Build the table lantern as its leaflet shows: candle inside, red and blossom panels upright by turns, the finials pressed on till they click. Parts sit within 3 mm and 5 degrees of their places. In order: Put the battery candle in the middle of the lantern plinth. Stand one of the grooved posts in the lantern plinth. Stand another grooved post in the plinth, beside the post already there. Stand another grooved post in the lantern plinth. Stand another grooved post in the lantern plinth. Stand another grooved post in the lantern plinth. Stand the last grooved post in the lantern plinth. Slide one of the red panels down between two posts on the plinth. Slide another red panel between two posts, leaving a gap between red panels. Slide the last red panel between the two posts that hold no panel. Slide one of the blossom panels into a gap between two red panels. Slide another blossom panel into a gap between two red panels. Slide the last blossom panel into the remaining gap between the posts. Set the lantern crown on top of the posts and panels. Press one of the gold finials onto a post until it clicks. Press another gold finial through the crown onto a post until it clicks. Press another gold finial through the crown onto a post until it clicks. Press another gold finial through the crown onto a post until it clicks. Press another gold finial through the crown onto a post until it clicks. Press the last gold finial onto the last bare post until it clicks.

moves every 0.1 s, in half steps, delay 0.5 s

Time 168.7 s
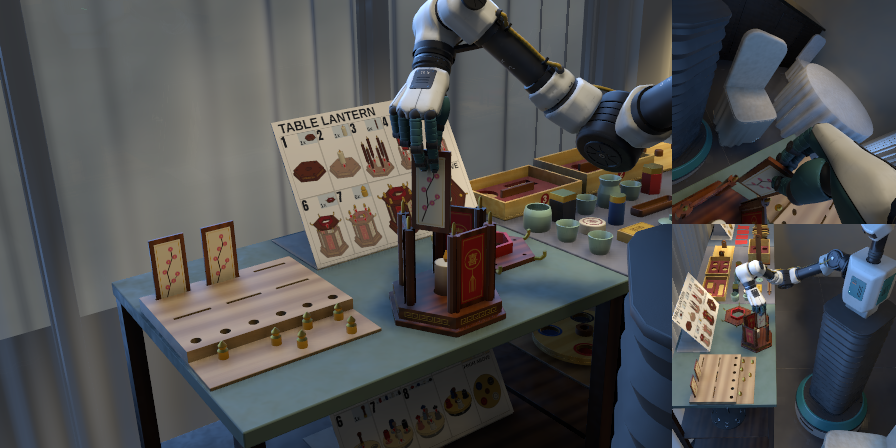C520 R532580532502600497457498410002t515537625i524554626m506553626r491541561l479540555e602573536

hold
hold
hold
R501516496
R501538496
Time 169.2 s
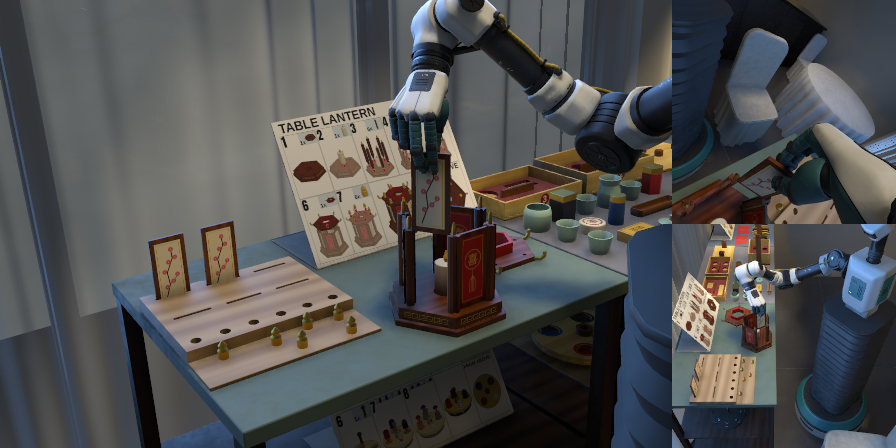C520 R532581532502600497457498410002t515537625i524554626m506553626r491541561l479540555e603573536

R501562496
R501572498
R501580498
R501580496i499497499
R501578496
R501572496
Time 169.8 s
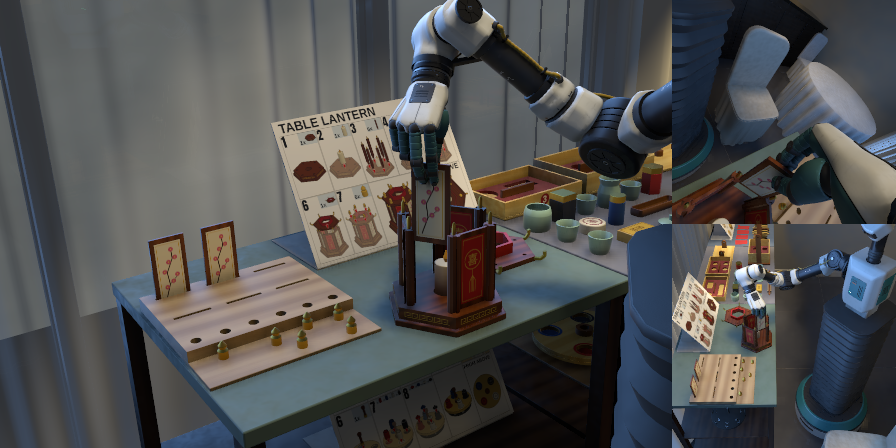C520 R532588532502600496457497410002t515537625i524554626m506553626r491541561l479540555e604577534

R500556497
R500536497
R501516498
hold
hold
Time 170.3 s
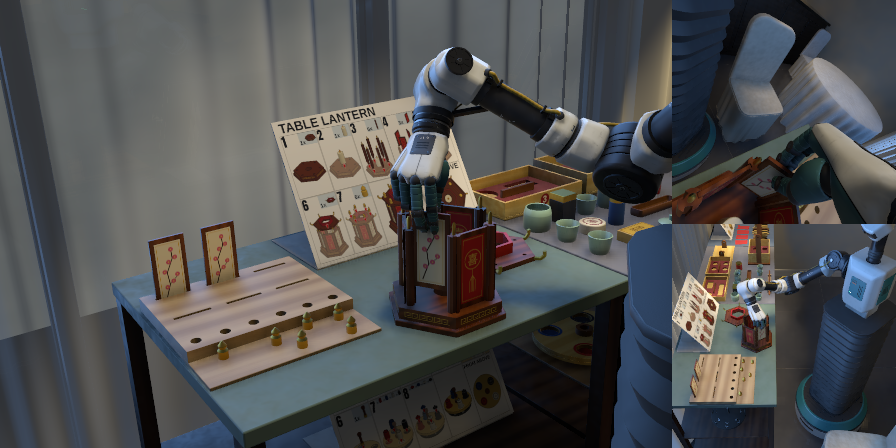C520 R532610532502600496457497410002t515537625i524554626m506553626r491541561l479540555e608585528

Rt500503499i500498499m500498499
Rt500501500i500499500m500499500
Rt500498500i500502500m500502500
Rt500496500i500504500m500504500
Rt500491500i500510500m500510500r500500501l500500501
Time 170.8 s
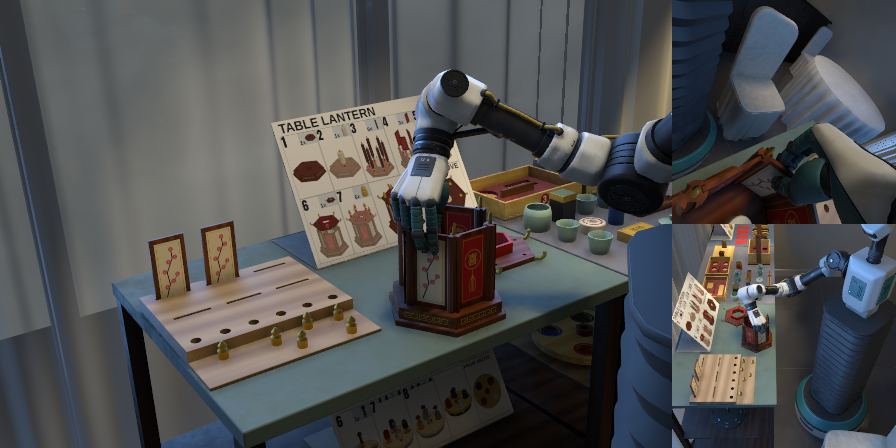C520 R532613532501600497457498410002t515537625i524554626m506553626r491541561l479540554e608587526

Rt500492499i500510499m500510499r500500502l500499503
Rt500495499i500506499r500499504l500499505
Rt500499500m500502500r499499505l500499506
Rt500501500r499500504l501499505
R500502497500500497500r499500504l501500505
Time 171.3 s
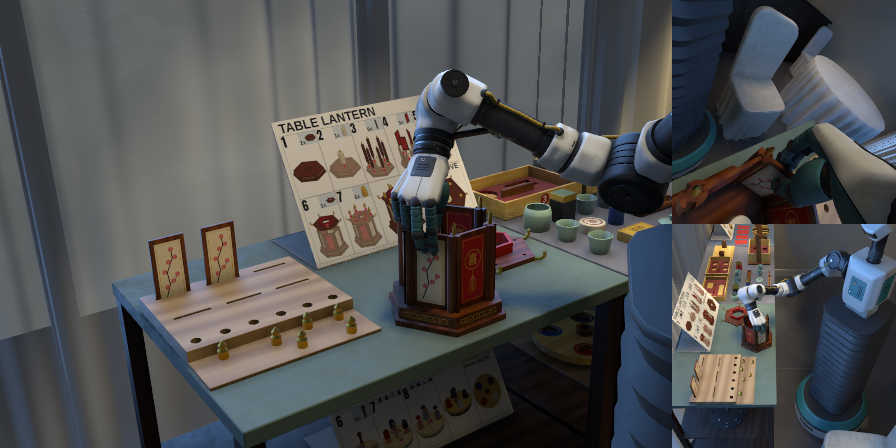C520 R532613532501600497457498410010t515533625i524559626m507558626r491541561l479540554e608587526

Rr500501503
hold
R502496497
R502478497
R501456498r500500499
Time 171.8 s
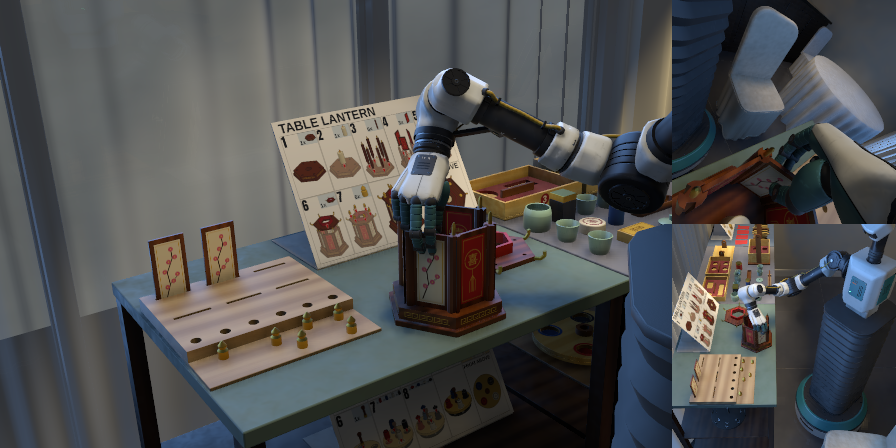C520 R531613532501600497458498409020t515529625i524564625m507564626r490540567l479539559e608586527

R498436499r500500498l500500499
R497428498500502500500
R491426498500508500500r500500498l500500498
R483440502500518500500
R472466503500530500500
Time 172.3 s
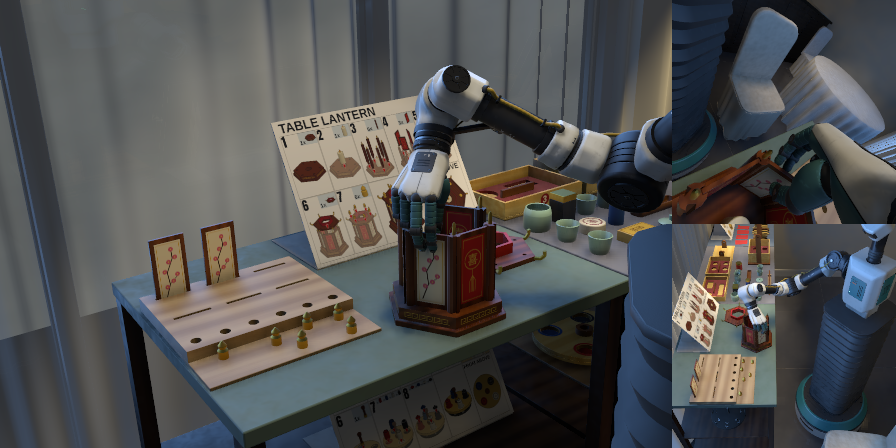C520 R532609532502600497457498410020t515529625i524564625m507564626r490541569l479539562e608585528

R462492506501536498500
R458502508501540498500
R459504506500540500500
R459504506502540501500
R459502506502540501500
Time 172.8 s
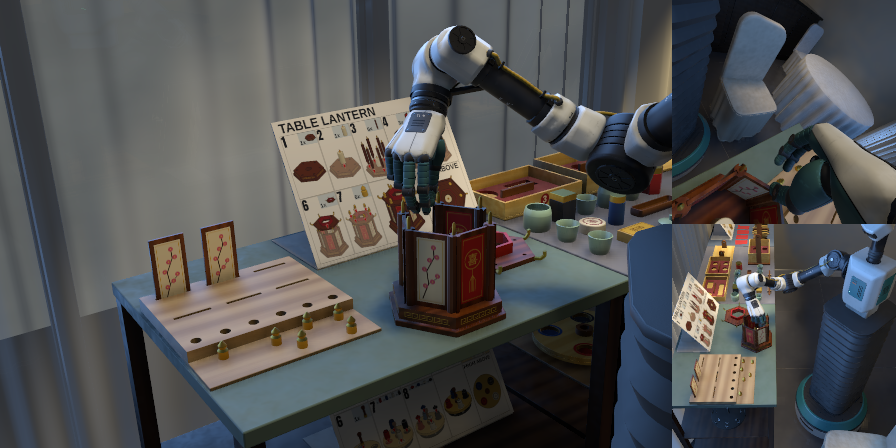C520 R528595533501600497448498415020t515529625i524564625m507564626r490541566l479539560e605580532

R459502506502540501500
R459500506503540500500
R459500506503538500500
R458500505503540500500
R459500506500540500500
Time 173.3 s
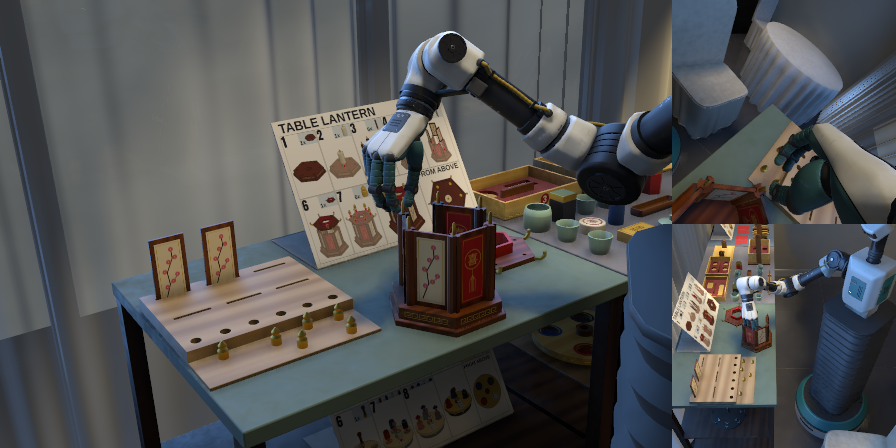C520 R517597535501600496420499440020t515529625i524564625m507564626r490540566l479539560e600584527

R459498506502540501500
R459496506503540500500
R461496505503540500500
R459496506503540500500
R459496506503540500500
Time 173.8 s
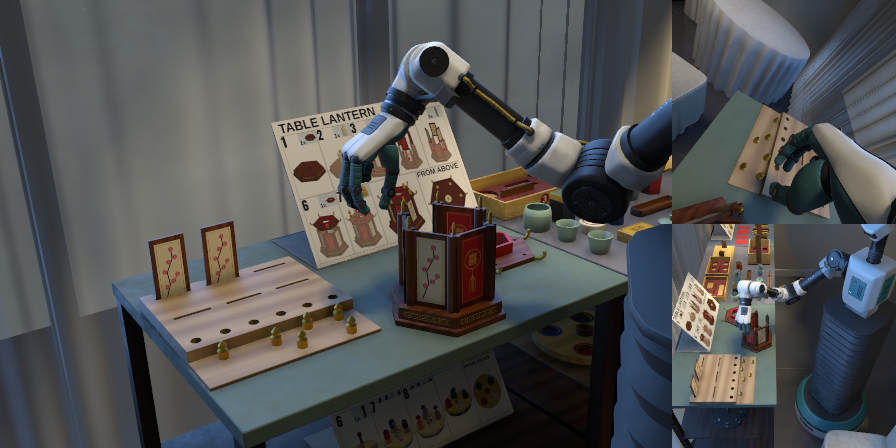C520 R507597538500600497404499470020t515529625i524564625m507564626r490540566l479539560e591588519

R459496506503538500500
R459496506502538501500
R461498508503540500500
R461500508503540500500
R461502505501540498500
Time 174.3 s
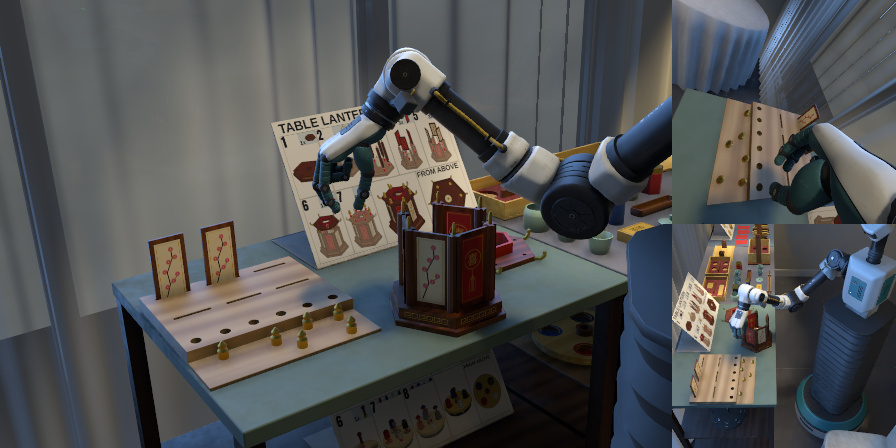C520 R497597540500600498400500501020t515529625i524564625m507564626r490540566l479539560e581589509

R459504506500540500500
R459506506502540501500
R459508506503540500500
R461512505503540500500
R459512506503540500500
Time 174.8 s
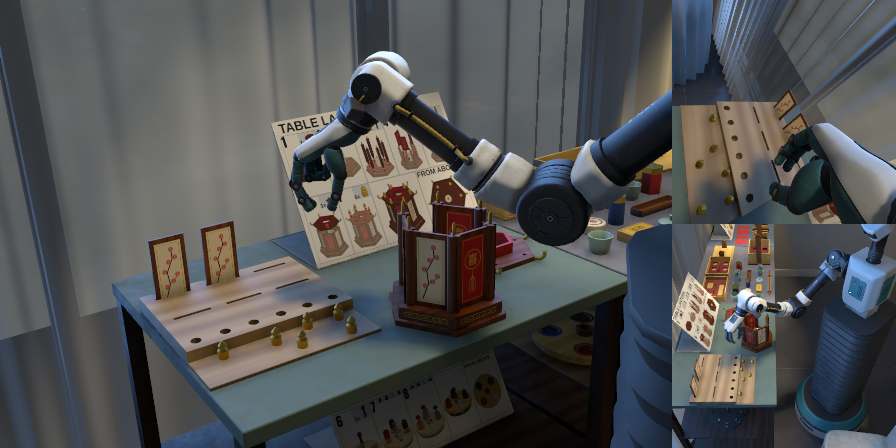C520 R487598542500600498406501534020t515529625i524564625m507564626r490540566l479539560e570587500

R459516506503540500500
R459514506503538500500
R462514506503538500500
R468514505502534501500
R475518503502526501500
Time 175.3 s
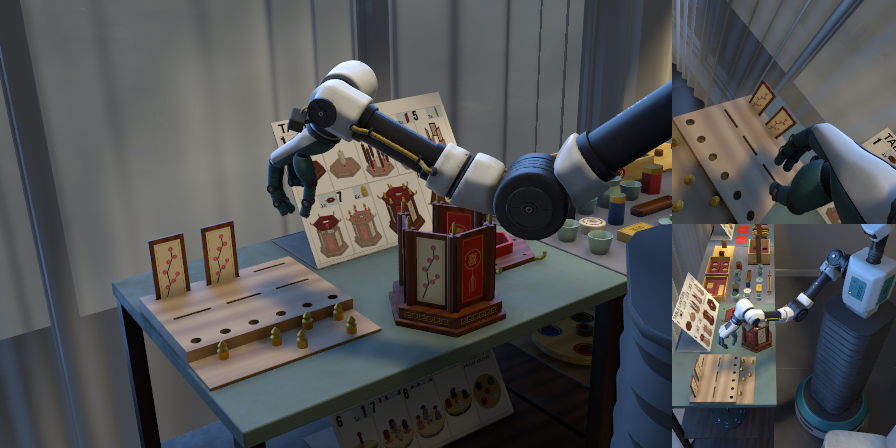C520 R476602545500600499425501566020t515529625i524564625m507564626r490540566l479539560e561581493

R484518501502516501500
hold
hold
hold
hold
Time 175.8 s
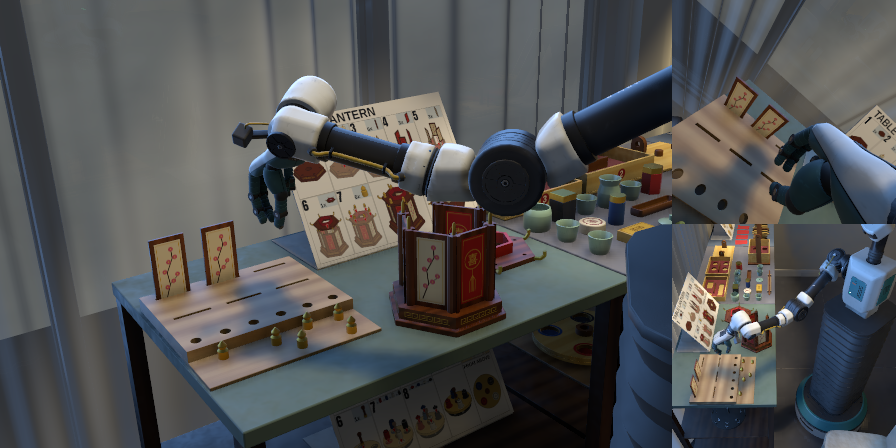C520 R468606547500600500445500583020t515529625i524564625m507564626r490540566l479539560e552570490

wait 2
B504498500
B513494500
B523489501
B531485501
B536482501
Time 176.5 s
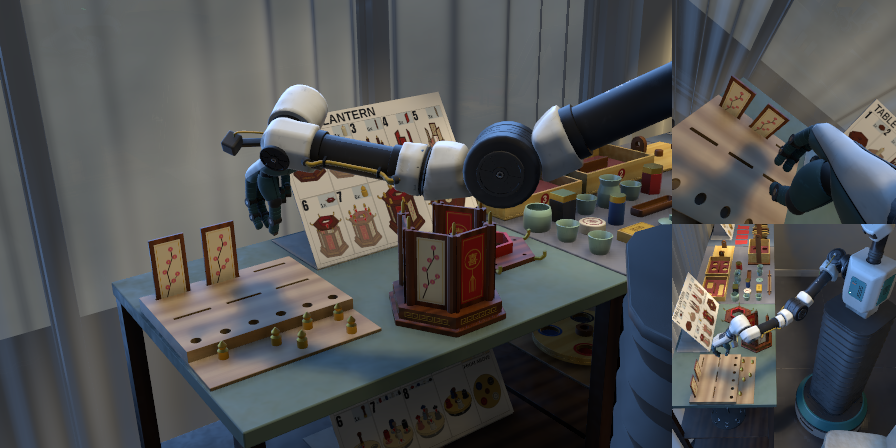C520 R467607547500600500447500585020t515529625i524564625m507564626r490540566l479539560e551569490

B540480501
B540480501
B537482501
B531485501
R506492492 B523489501
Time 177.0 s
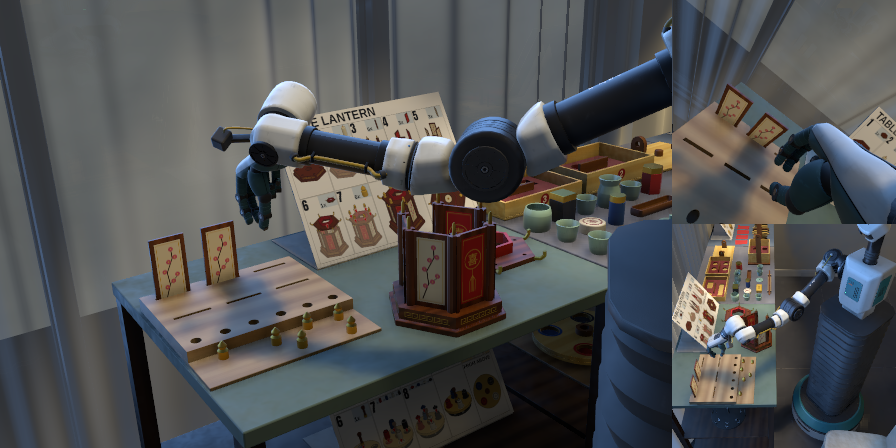C520 R457607556500600500447500585020t515529625i524564625m507564626r490540566l479539560e541569499

B514493501
hold
hold
hold
hold
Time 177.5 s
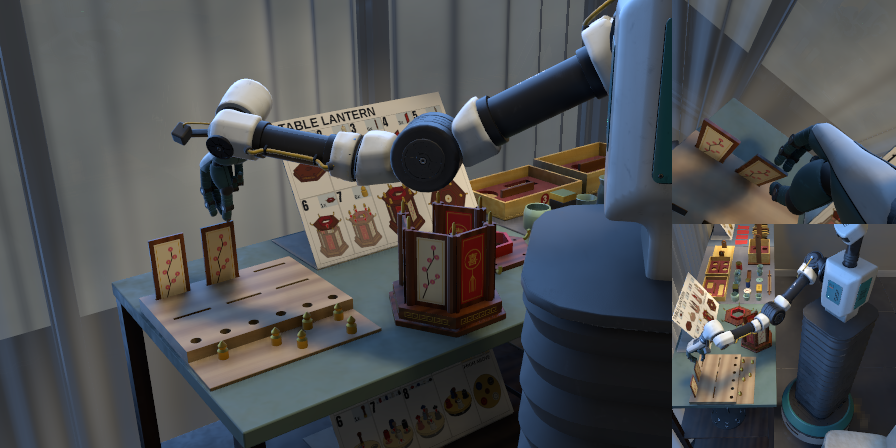C520 R442608570500600500447500585020t515529625i524564625m507564626r490540566l479539560e528570512

hold
R496518505
R498536506500502500500
R500548503
R503546500
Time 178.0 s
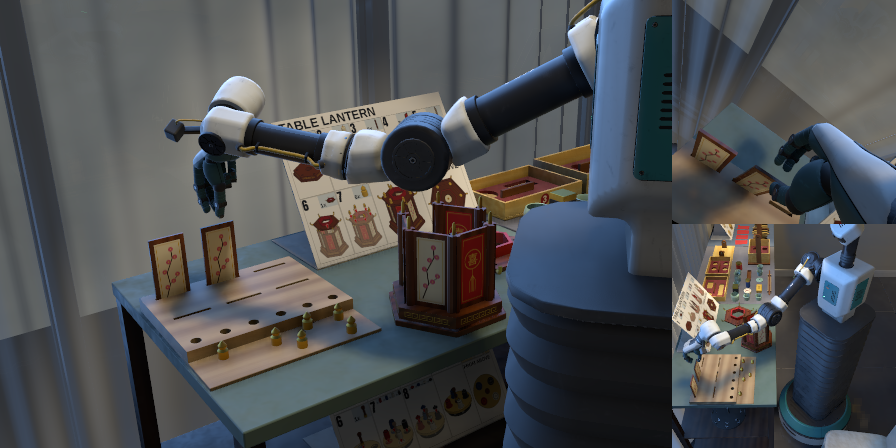C520 R442607569500600500447500585020t515529625i524564625m507564626r490540566l479539560e526570513

R502538497500500500500
R502528497
R501512498
hold
hold
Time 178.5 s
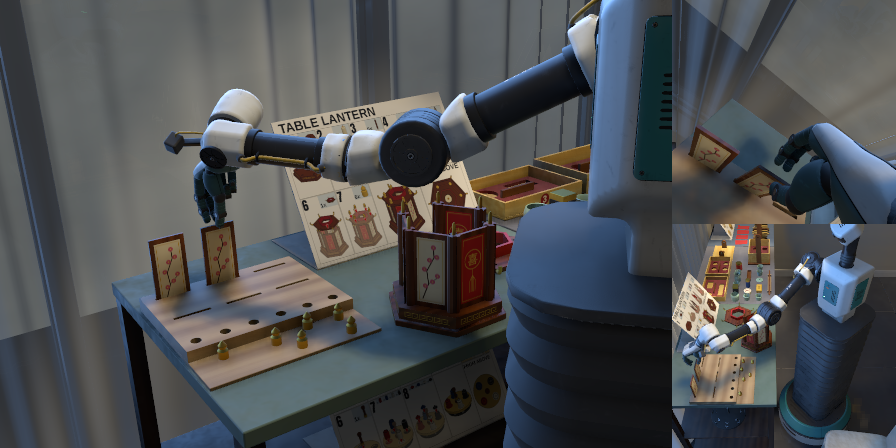C520 R441615571500600500448500585020t515529625i524564625m507564626r490540566l479539560e526569514

R501496496
hold
hold
Rt500506500i500496501m500494500
hold
